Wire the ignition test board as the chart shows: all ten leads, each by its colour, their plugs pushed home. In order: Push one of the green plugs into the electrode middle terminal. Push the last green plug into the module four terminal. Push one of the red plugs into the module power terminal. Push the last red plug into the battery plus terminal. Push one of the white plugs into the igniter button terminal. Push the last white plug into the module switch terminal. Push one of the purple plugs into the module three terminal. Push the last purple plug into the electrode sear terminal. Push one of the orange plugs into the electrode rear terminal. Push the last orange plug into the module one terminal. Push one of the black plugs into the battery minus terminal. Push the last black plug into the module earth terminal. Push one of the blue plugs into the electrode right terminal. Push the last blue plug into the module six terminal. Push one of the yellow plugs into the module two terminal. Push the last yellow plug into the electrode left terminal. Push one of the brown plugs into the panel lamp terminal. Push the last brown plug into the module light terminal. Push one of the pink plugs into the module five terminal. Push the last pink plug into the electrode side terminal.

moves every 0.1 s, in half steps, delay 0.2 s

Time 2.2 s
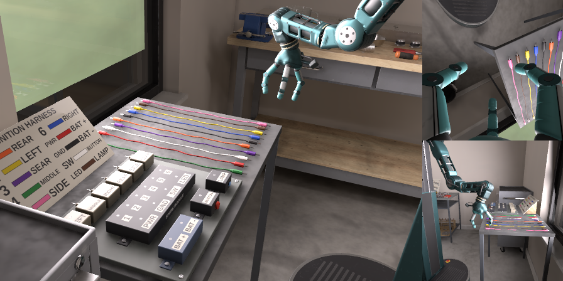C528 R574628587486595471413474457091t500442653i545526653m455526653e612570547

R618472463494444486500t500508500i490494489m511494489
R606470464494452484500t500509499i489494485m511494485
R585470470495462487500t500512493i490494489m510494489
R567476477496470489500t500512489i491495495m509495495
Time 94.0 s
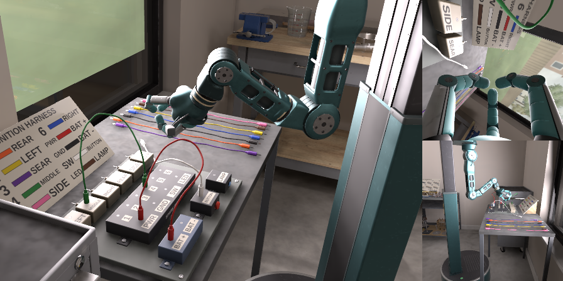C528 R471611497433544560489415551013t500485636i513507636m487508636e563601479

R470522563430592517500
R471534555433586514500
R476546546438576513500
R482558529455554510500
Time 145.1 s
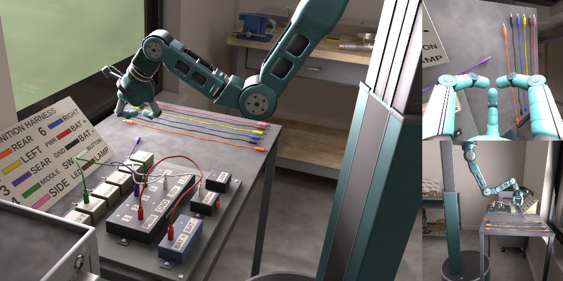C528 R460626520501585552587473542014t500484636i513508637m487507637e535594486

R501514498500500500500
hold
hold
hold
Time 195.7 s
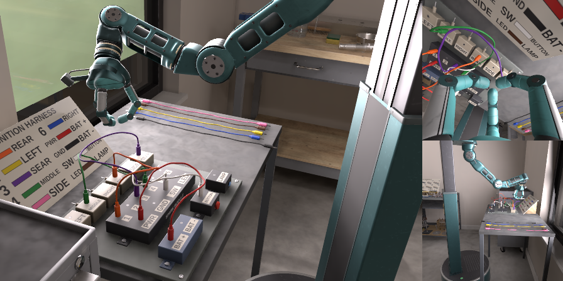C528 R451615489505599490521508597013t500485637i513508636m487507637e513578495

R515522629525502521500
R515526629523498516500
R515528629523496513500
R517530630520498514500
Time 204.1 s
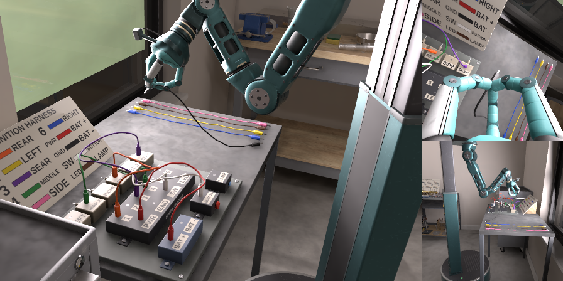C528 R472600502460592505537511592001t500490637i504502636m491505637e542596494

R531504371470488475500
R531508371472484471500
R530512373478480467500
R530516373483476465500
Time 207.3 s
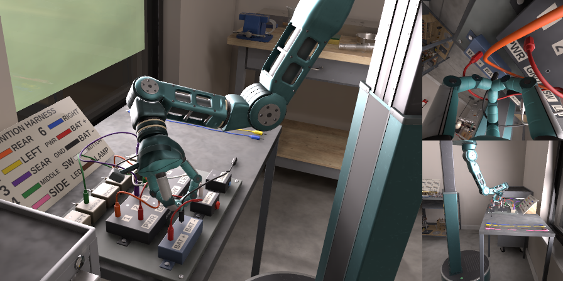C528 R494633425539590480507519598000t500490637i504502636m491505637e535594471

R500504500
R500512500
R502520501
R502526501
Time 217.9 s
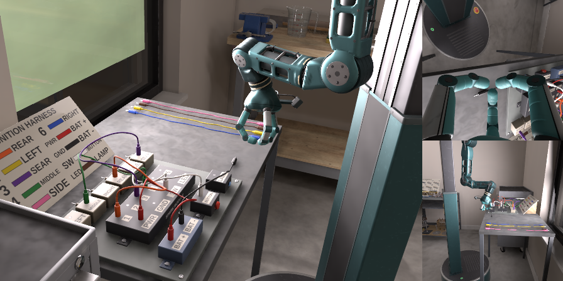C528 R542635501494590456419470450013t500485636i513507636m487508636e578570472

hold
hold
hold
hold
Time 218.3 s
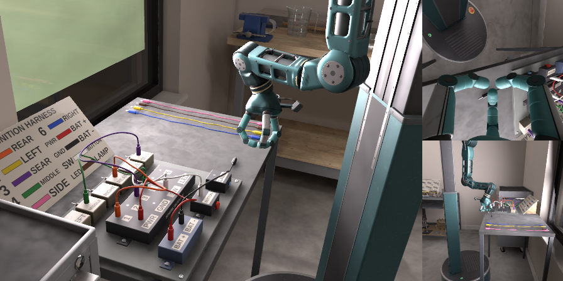C528 R542636501494590456418471451013t500485636i513507636m487508636e578570473

hold
R500498500
hold
hold
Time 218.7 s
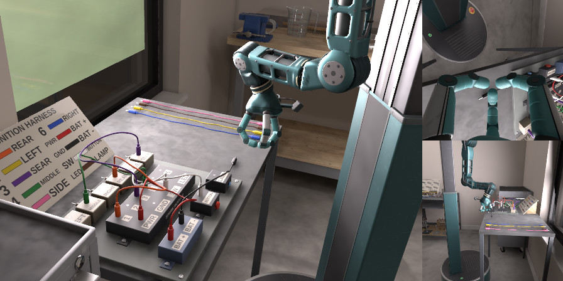C528 R542636501494590456418471451013t500485636i513507636m487508636e578570472

hold
B496500500
B484500500
B469500500
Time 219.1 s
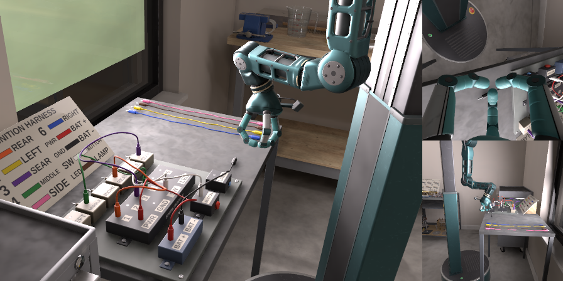C528 R542636501495590456418471451013t500485636i513507636m487508636e578570472

B462500501
B467500501
B481500500
hold
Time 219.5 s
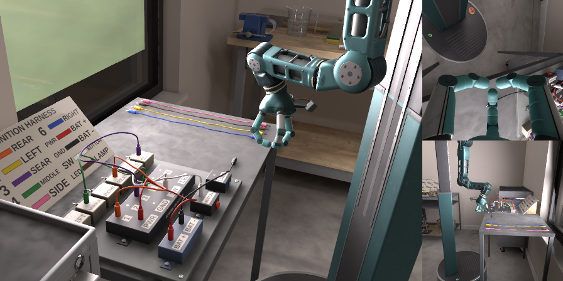C528 R556636502494590456418471451013t500485636i513507636m487508636e591570474

hold
hold
hold
hold
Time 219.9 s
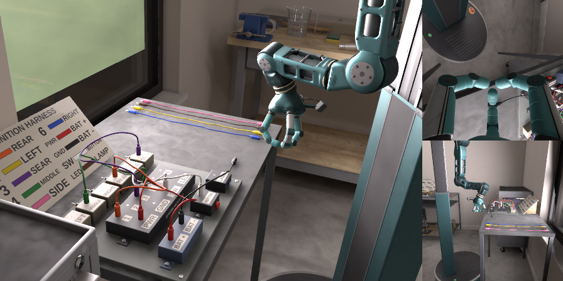C528 R555636502495590456418471451013t500485636i513507636m487508636e592570474

hold
hold
hold
hold
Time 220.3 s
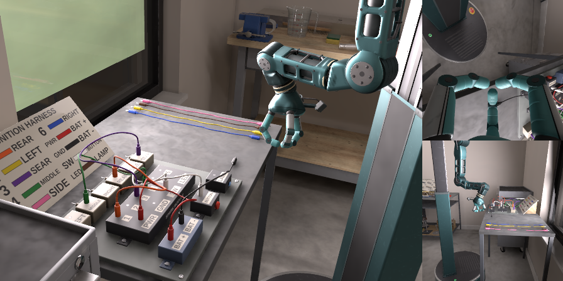C528 R557636502494590456418471451013t500485636i513507636m487508636e593570474

hold
R495490506509506504500
R483482516521514508500
R453480537539536512500
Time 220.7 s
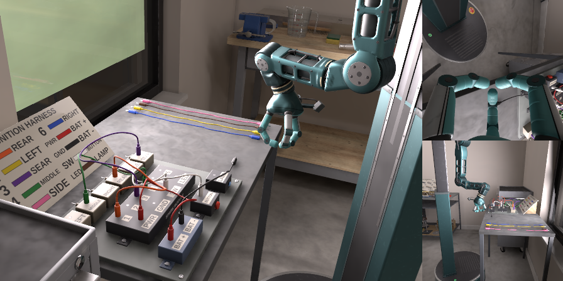C528 R556635503493590458417471452013t500485636i513507636m487508636e593570473

R425482559554560517500
R410484572561576525500
R412488573560582533500
R421490566555582542500
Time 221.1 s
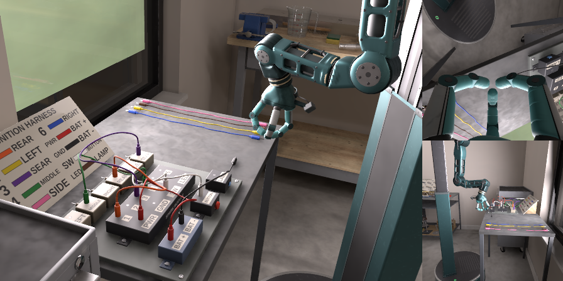C528 R542632514473596497407473475013t500485636i513507636m487508636e595570474

R435492557550580548500
R448492544541580553500
R457494530535582557500
R467496517526582561500
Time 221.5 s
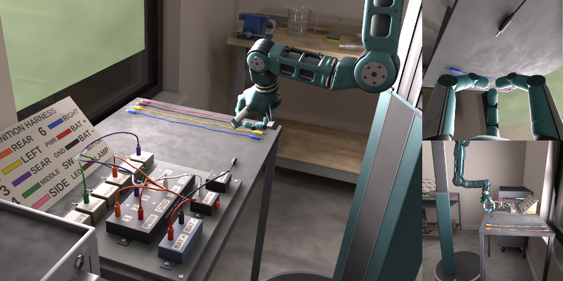C528 R526629528458572554421441518013t500485636i513507636m487508636e597570476

R480496506518580564500
R493496492508580566500
R501494479501580567500
R507494463491582569500
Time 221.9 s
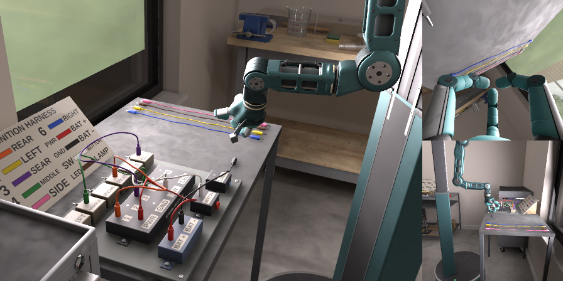C528 R522628530468550581465415539013t500485636i513507636m487508636e598570479

R512494448481582571500
R513496431470582572500
R514496416462580570500
R510498405454576562500
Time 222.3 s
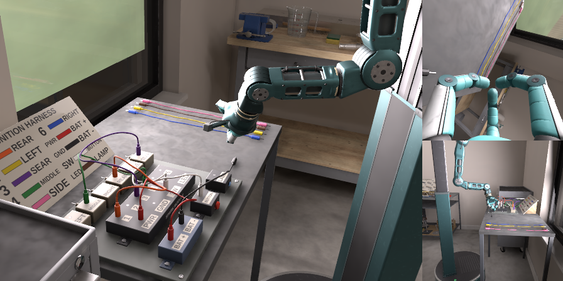C528 R525626517496554584544425550013t500485636i513507636m487508636e599569482

R506500401452568554500
R501504410456554541500
R499510428464540529500
R499516455476524517500
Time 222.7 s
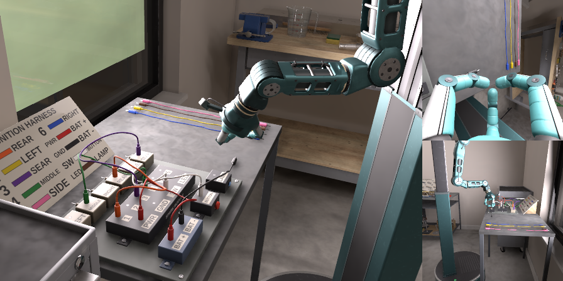C528 R526627499506576565582459541013t500485636i513507636m487508636e601569486

R500516478488512507500
R501512494
hold
hold
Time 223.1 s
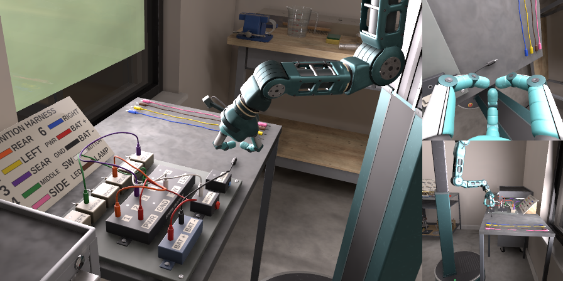C528 R526630493506583555589470535013t500485636i513507636m487508636e601569486

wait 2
R500490500
R497478501500502500500
R492464503499508502500
R488454506499512502500
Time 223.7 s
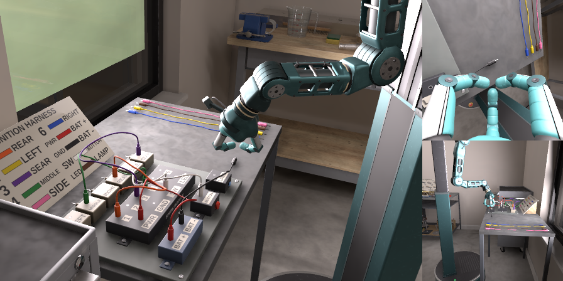C528 R526628493506583555589470535013t500485636i513507636m487508636e601569486

R487454505500514500500
R487464505500514500500
R488476503500510500500
R492484503500506500500
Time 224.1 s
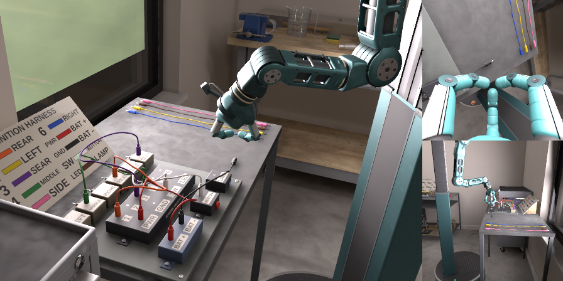C528 R524620494510584554592471528013t500485636i513507636m487508636e597570485

hold
hold
hold
R500504500
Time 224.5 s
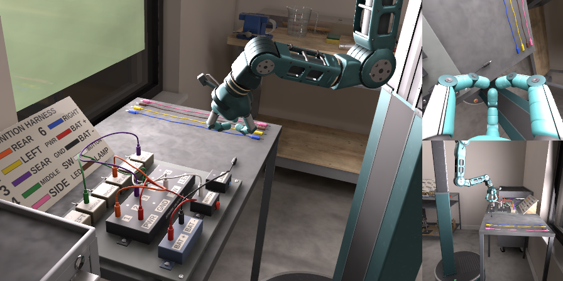C528 R523617494512584553593471524013t500485636i513507636m487508636e596570484

R500516500e500516500
R500534500e500534500
R500548500e500546500
R500556500e500546500
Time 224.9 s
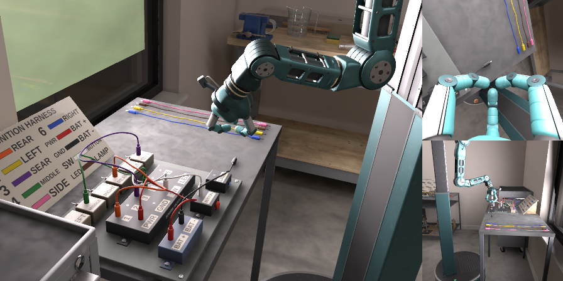C528 R523621494512584553593471524013t500485636i513507636m487508636e596573484

R500552500e500544500
R500544500e500544500
R500540500e500544500
R500534500e498544499
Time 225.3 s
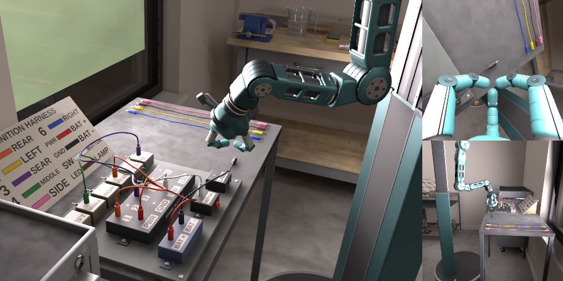C528 R523632494512584553593471524013t500485636i513507636m487508636e596582484

R500518500e498532499
hold
hold
hold
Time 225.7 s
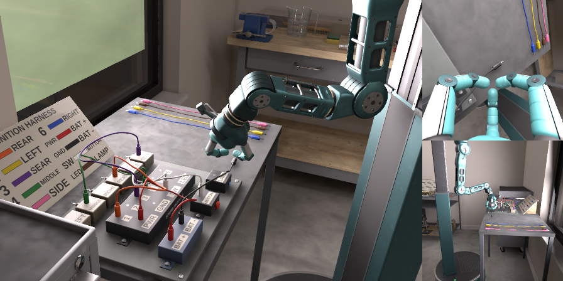C528 R523636494512584553593471524013t500485636i513507636m487508636e596589484

hold
R500492500
R499480502500502500500
R500462504499504502500
R502454505496506503500
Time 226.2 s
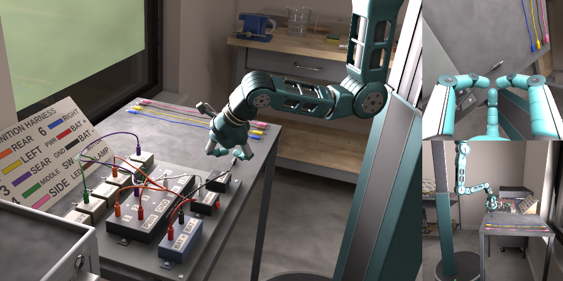C528 R523635494512584553593471524013t500485636i513507636m487508636e595589484

R502472505496506503500
R502496505496506503500
R502510505
R501512503
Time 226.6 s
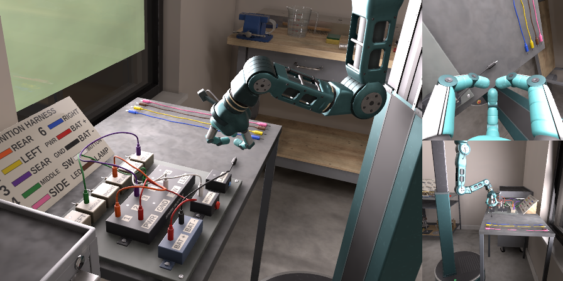C528 R523629495513585550594474520013t500485636i513507636m487508636e595589484

R500508500
hold
hold
R501512507
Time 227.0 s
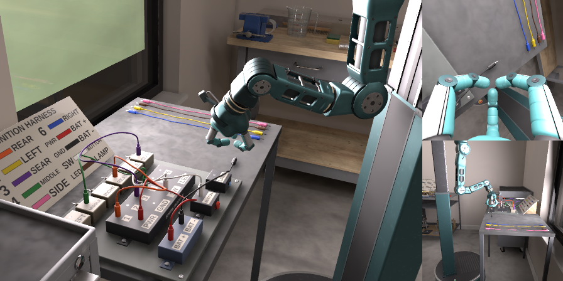C528 R523630496513586550595474520013t500485636i513507636m487508636e596589484

R503524512
R505536518
R506546520
R507556523
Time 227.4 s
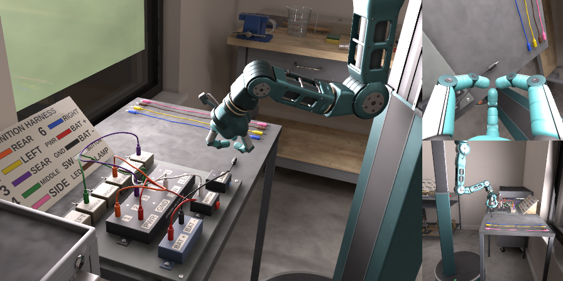C528 R523633497513586550595474520013t500485636i513507636m487508636e597589484

R507562523
R506554520
R505542518
R504530515
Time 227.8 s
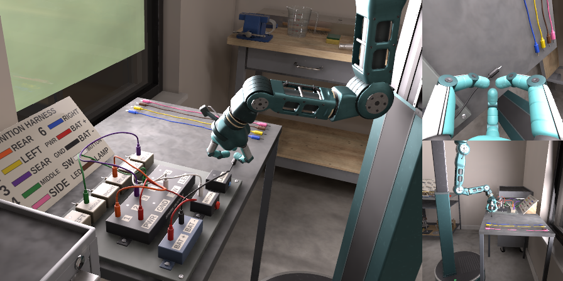C528 R525646502513585550594474520013t500485636i513507636m487508636e599588483

R505522513
R504512511
R503506508
R502504505
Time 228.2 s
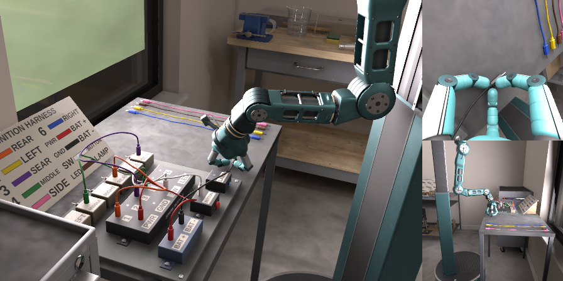C528 R525651505513585550594474520013t500485636i513507636m487507636e600588482

hold
hold
Rt500503500m501499501
Rt500505500m503498501
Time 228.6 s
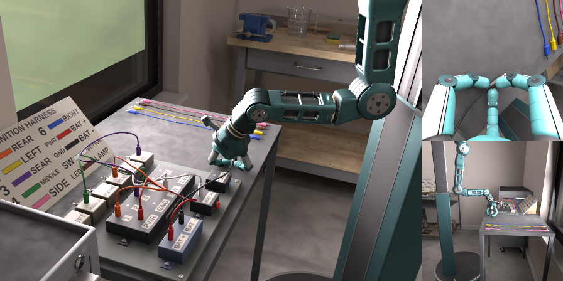C528 R525651506513586550594474520013t500485636i513507636m487507636e600588482

Rt500505500
Rt500500499m499500500
Rt500501498i496497498m503498497
Rt500502498
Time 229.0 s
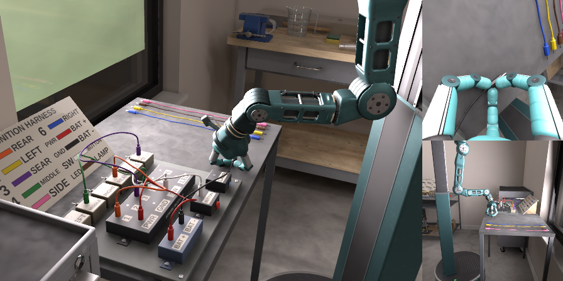C528 R526651506513586550594474520009t500489637i513508636m489506637e600588482

Rm504498498
hold
Rm504497497
R500500500t500503498i498499500
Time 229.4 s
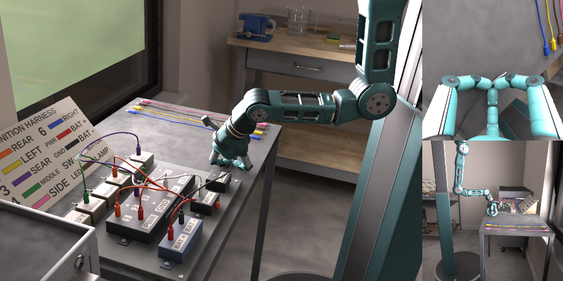C528 R525651506513586550594474520006t500489636i510506634m490506636e600588482

R500496500t500504497m505497496
R500482500i498499500m506496496
R500468500t500505497m507496495
R500458500t500505497i495497497
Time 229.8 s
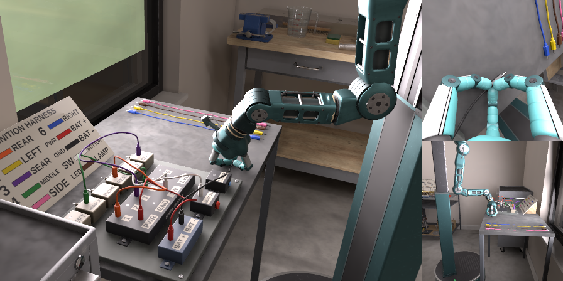C528 R526651506513586550594474520005t500489636i509505634m490506636e600588482

R500452500m507496495
R500456500t500505497
R500468500
R500482500
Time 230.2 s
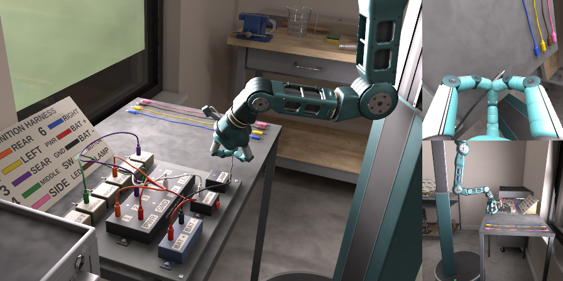C528 R526641506512586550595474520002t500490635i506504633m491505635e601588482

hold
hold
hold
hold
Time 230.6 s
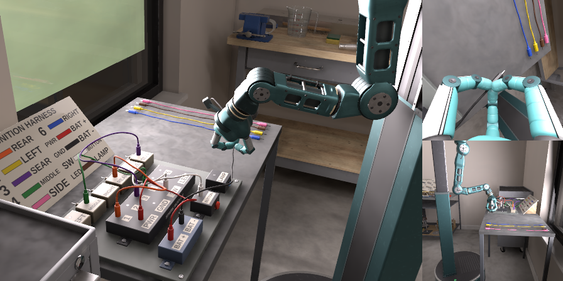C528 R526638506513586550594474520002t500490635i506504633m491505636e601588482

Ri502501503
Ri497498501
hold
hold
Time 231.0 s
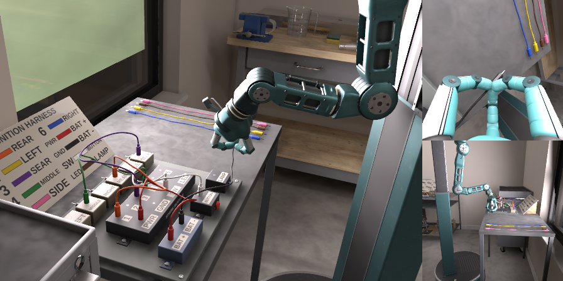C528 R526638506513585550594474520002t500490636i507504633m491505636e601588482

Ri496498501
hold
hold
hold
